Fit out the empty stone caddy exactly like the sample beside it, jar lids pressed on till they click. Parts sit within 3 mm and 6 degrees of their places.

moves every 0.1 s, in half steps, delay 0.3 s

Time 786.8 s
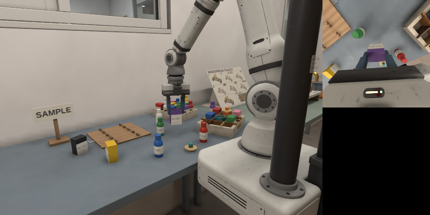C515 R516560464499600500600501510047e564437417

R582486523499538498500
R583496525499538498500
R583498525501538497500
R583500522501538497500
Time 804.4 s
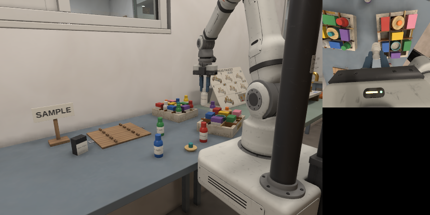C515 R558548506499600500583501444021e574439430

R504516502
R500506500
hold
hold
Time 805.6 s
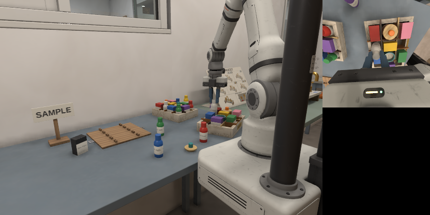C515 R565564505500600499583500444021e574442438

R502512499
hold
hold
hold
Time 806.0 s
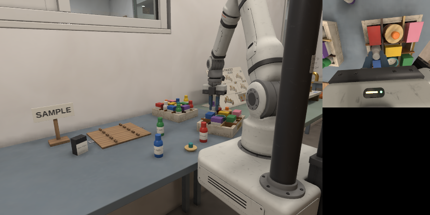C515 R565572506500600499583500444021e573445444

hold
R500476500
R495454499500498500505
R477444488
R454450479500496500500
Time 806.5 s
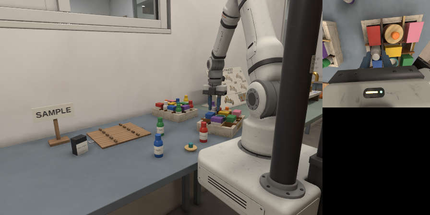C515 R565572505500600499583500444032e574444443

R429468468500492500500
R410488459500490500500
R400500455500488500500
R400502455500488500500
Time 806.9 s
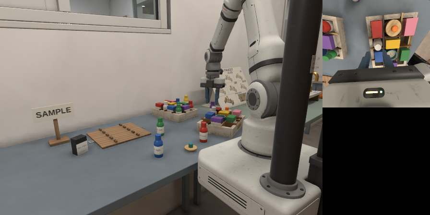C515 R560562503500600500584500445037e573441436

R400500455501488502500
R400500455499488503500
R400500455499488503500
R400500455500488500500
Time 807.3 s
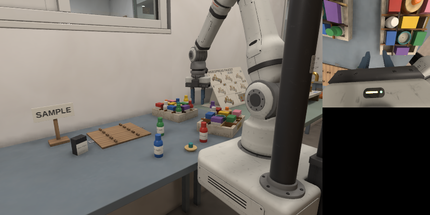C515 R537561493501600500589500454037e565440430

R400500455500490500500
R400500455499490503500
R408500460499490503500
R423502465
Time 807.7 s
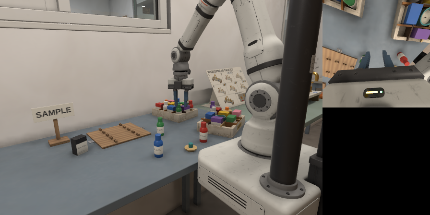C515 R515561483500600501592500462037e557441428

R450512479498496501500
R478522490
R495516499
hold
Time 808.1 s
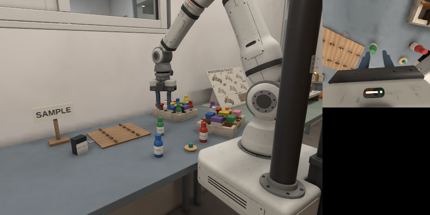C515 R497561475500600501594500467037e549443427

R500500500
hold
R500502500
R500514500
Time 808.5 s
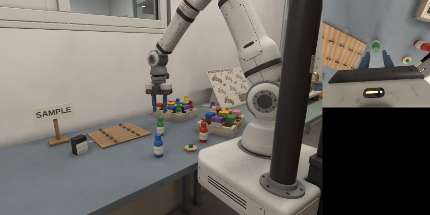C515 R496564474500600500595500468037e548444428

R500528500
R500536500
R502538499
R500532500
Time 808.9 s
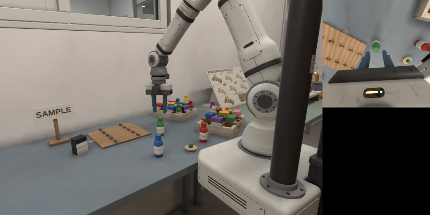C515 R496566474499600500595501468037e546445430

R500524500500500500463
R500512500
R502506499
hold
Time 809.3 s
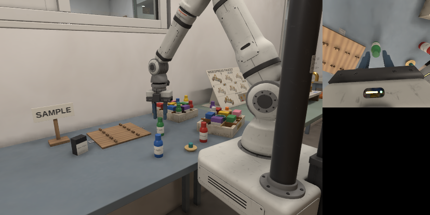C515 R495573474499600500595500468037e543447433

R500500500
hold
hold
hold
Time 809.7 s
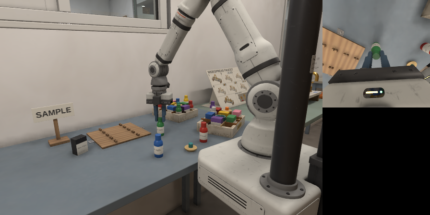C515 R496575474499600500595500468022e542448433

hold
R500478500
R503452501
R515426502
R531412505
R549412508
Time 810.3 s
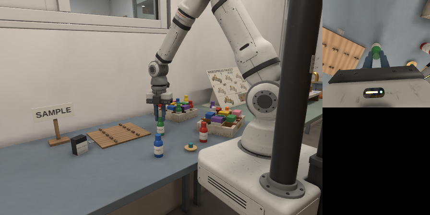C515 R495573474499600500595500468021e543447432

R566422512
R584442515
R595460518
R600478519
